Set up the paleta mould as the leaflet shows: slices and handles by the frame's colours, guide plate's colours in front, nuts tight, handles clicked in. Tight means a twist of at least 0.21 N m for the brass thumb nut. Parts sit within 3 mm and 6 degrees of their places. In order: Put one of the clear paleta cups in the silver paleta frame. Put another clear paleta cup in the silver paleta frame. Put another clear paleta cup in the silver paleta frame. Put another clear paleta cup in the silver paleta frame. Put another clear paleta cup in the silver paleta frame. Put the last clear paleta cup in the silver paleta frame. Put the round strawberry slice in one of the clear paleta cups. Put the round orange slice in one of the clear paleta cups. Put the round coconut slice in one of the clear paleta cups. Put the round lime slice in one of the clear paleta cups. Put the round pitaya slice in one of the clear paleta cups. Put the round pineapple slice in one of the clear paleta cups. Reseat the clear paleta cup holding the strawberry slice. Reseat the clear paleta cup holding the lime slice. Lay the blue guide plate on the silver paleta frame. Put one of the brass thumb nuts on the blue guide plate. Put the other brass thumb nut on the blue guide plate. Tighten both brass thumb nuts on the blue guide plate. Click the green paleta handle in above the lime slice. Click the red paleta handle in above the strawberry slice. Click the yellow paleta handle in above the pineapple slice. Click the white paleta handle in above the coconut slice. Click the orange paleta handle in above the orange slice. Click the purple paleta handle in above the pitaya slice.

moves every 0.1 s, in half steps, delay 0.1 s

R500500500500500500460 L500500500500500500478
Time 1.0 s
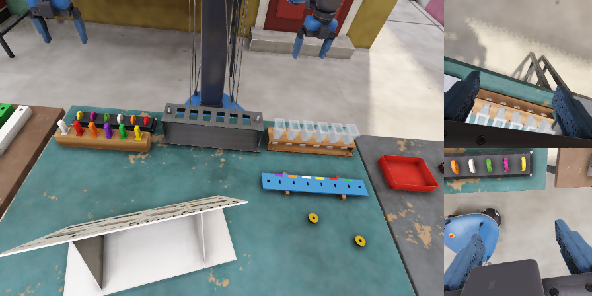C552 R391605432500600500401500489094e432570496 L590616451500600500599500511094e573582525

R507502503500500500460 L502504502500506500500
R520508508500500500460 L505510507500516500500
R542520517 L511520514500534500500
R564530525500502500460 L516532521500554500500
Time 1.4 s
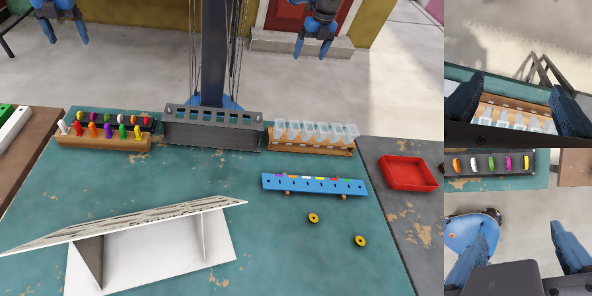C552 R395608433500600500401500489069e435573499 L591618452500600500600500497072e573583527

R579534532500502500460 L521542527500566500500
R586534535500500500469 L522544529500572500500
R589534538 L522546529500574500500
R589532538 L521546527500574500500
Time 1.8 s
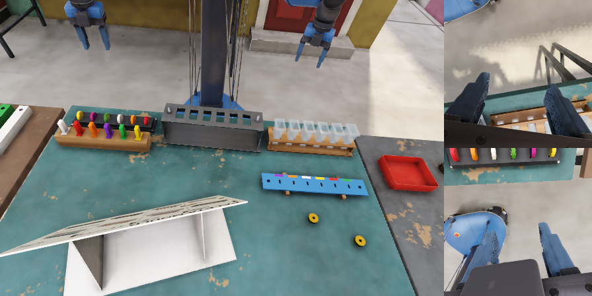C552 R414615441499600500401499490054e446581510 L595628458500600500584500446072e572584533

R589532538 L521546527500574500500
R589532538 L521546527500574498500
R589532538500502498500 L521544527500572498500
R589532538 L521542527500568500500
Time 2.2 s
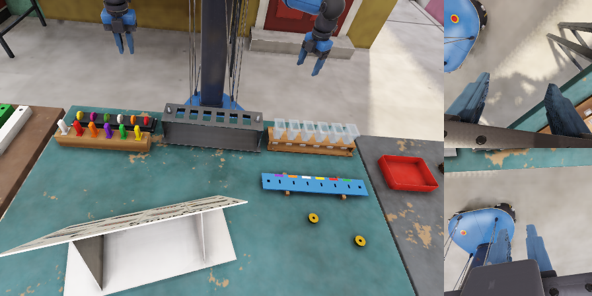C552 R431622449499600500400499490023e453584521 L600637464500600500548500412072e572585538

R587532539 L516534521500556500500
R582530536 L511522514500538500500
R564524527 L505512507500520500500
R544518518
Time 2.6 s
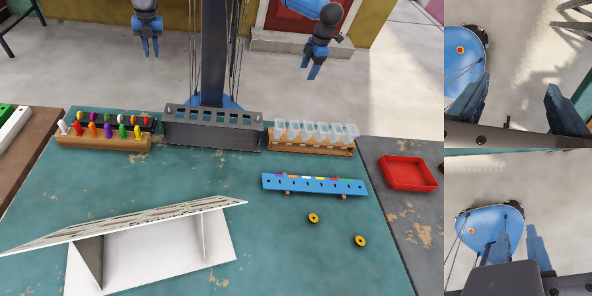C552 R450628457499600500400499491023e459586534 L603644468500600500513500401072e571586541

R522510508
R507504503
hold
hold
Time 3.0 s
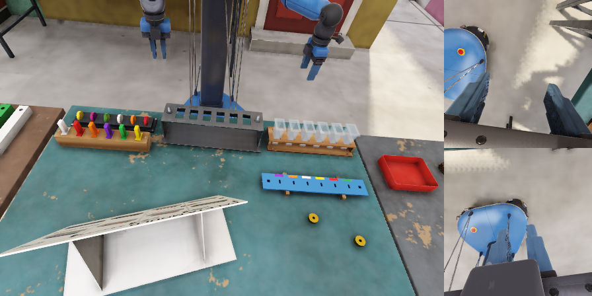C552 R454630459500600500400500491023e459586537 L603644468500600500511500401072e571586541

hold
B501499499
B505498498
B511496496
B517493494
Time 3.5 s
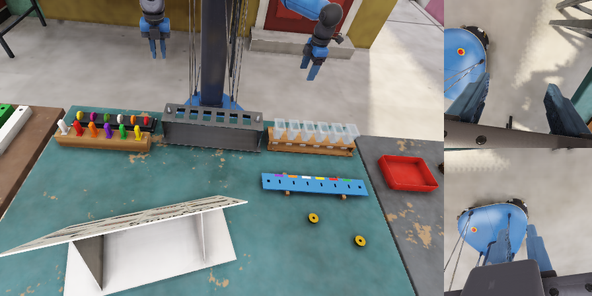C552 R453630458500600499400500491023e459586536 L602644467500600500511500401072e571586540

R499502494 B521491493
B525489491
B529487489
B532486488
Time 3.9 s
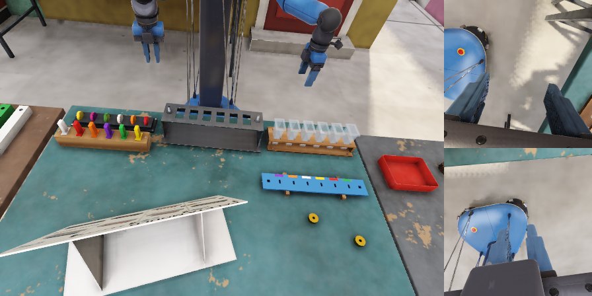C552 R447630448500600500400500494023e454586525 L596644453500600500509500400072e566586525

B534485487
B536485486
B537484486
B537484486
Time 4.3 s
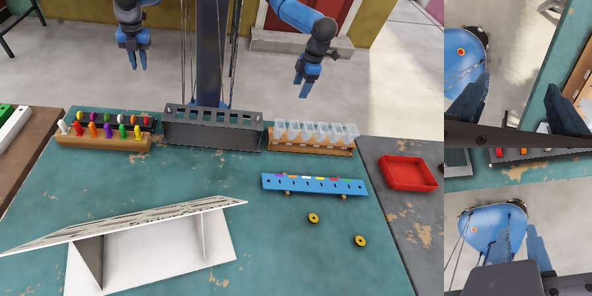C552 R439630437500600500400500497023e449586515 L588644436500600500505500400072e561586511

B536484487
B535485487
B533486488
B530487489
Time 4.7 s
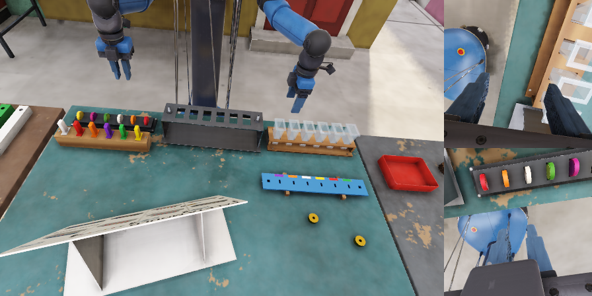C552 R426630421500600500400500502023e440586497 L575644414500600501500501400072e552586488

B526488490
B522490491
B518493493
B513495495
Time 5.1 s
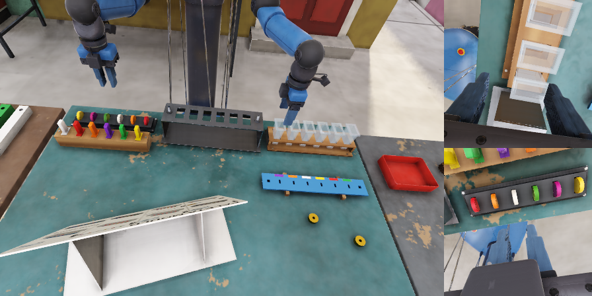C552 R419631413500600500400500505023e435586490 L568644401500600501498501400072e547586478

B507497497
hold
hold
hold
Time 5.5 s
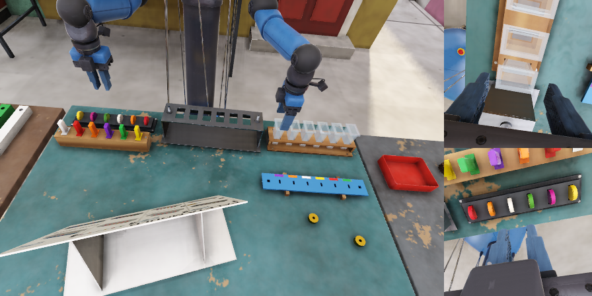C552 R417630410500600500400500506023e434586487 L565644397500600501497501400072e545586474

hold
hold
hold
hold
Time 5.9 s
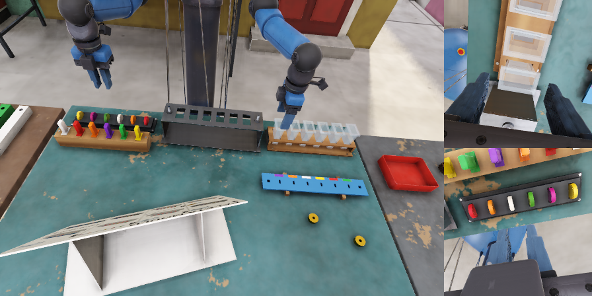C552 R417630411500600500400500506023e434586487 L565644397500600500497500400072e545586474

hold
hold
L498512502
L496524501
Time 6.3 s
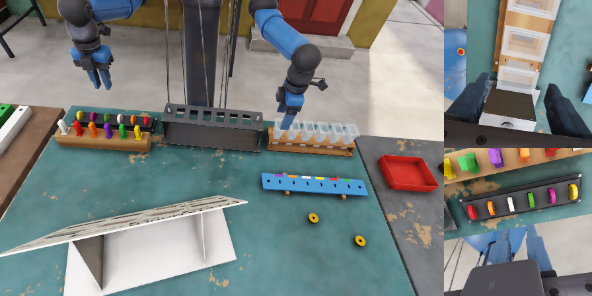C552 R417630410500600500400500506023e434586487 L565644397500600500497500400072e545586474

L496528501500502500500
L500526500
L500516500
hold
